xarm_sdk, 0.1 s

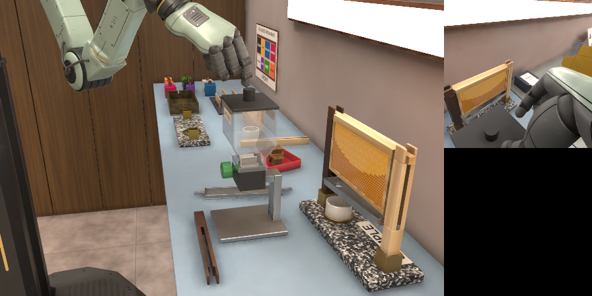R 468 -477 1166, 41 18 -89, 41 -91 0, 25, tips 20 25 148, 20 88 150, 8 52 84, -14 50 74. Camera 219 -1284 1348, 25 89 -37, 96 -27 -1
arm.set_servo_cartesian([468.5, -477.3, 1165.9, -179.9, -26.6, 23.9])
arm.set_gripper_position(188)
arm.move_thumb(19.8, 25.3, 148.4)
arm.move_index(19.8, 87.8, 150.0)
arm.move_middle(8.4, 52.0, 84.3)
arm.move_ring(-13.5, 50.5, 73.6)

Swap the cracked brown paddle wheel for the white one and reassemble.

arm.set_servo_cartesian([446.2, -488.4, 1182.3, -179.6, -26.5, 23.8])
arm.set_gripper_position(223)
arm.move_thumb(19.6, 22.3, 148.3)
arm.move_index(19.8, 89.9, 150.0)
arm.move_middle(7.4, 52.1, 88.3)
arm.move_ring(-13.5, 48.9, 78.6)
